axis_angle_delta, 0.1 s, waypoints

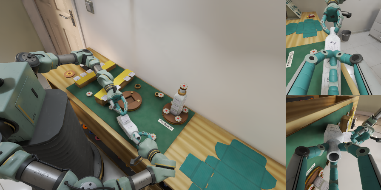R 552 -140 148, -34 82 -46, 16 54 83, 23, tips 0 -19 146, 16 10 146, -17 11 146. L 496 3 167, 35 -90 -26, -76 -44 49, 0, tips 0 7 146, 6 -5 147, -7 -4 147. Base. Camera 492 -510 898, 14 65 -75, 99 -16 4

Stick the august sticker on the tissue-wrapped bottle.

right position: 0.6 -0.7 -1.5; rotation: 0.91 0.37 0.17 3.5; gripper: 0.8; thumb: 0.2 1.9 -1.0; index: -2.4 -1.5 -1.6; middle: 2.5 -1.2 -1.5
left position: 0.4 -0.9 -0.4; rotation: 0.98 0.07 0.19 2.5; gripper: 0.0; thumb: 0.0 -0.4 -0.1; index: -0.4 0.2 -0.2; middle: 0.5 0.3 -0.2
base: 0.0 0.0 0.0
